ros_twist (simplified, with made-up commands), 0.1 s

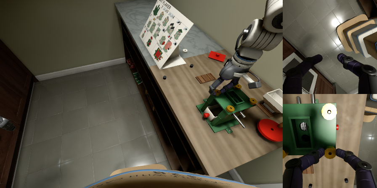R 363 -355 161, 0 0 -100, -14 99 0, 19, tips 0 -18 145, 0 18 145. L 270 333 256, 0 0 -100, -41 -91 0, 30, tips 0 24 146, 0 -23 146. Base. Camera 88 -10 572, 59 -7 -80, -13 -99 0

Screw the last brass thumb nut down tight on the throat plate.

right_twist: {linear: {x: 0.000, y: 0.000, z: 0.000}, angular: {x: 0.03, y: 0.02, z: -2.06}}
right_gripper: {position: 0.003}
right_thumb: {thumb_x: 0.000, thumb_y: -0.005, thumb_z: 0.010}
right_index: {index_x: 0.000, index_y: 0.000, index_z: 0.000}
left_twist: {linear: {x: 0.000, y: 0.000, z: 0.000}, angular: {x: 0.00, y: 0.00, z: 0.00}}
left_gripper: {position: 0.030}
left_thumb: {thumb_x: 0.000, thumb_y: 0.000, thumb_z: 0.000}
left_index: {index_x: 0.000, index_y: 0.000, index_z: 0.000}
cmd_vel: {linear: {x: 0.000, y: 0.000}, angular: {z: 0.00}}
